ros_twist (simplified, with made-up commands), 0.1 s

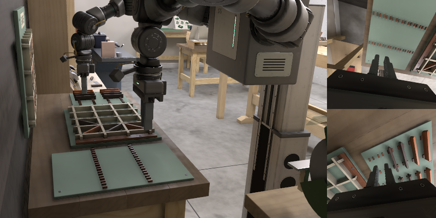R 598 -382 56, 0 0 -100, -7 -100 0, 18. L 435 273 135, 0 0 -100, 12 -99 0, 15. Camera 574 1086 437, -21 -93 -30, -98 21 4

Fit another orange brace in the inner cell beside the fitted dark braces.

right_twist: {linear: {x: 0.012, y: -0.234, z: -0.001}, angular: {x: 0.03, y: 0.00, z: 0.44}}
right_gripper: {position: 0.018}
left_twist: {linear: {x: 0.000, y: 0.000, z: 0.000}, angular: {x: 0.00, y: 0.00, z: 0.00}}
left_gripper: {position: 0.015}
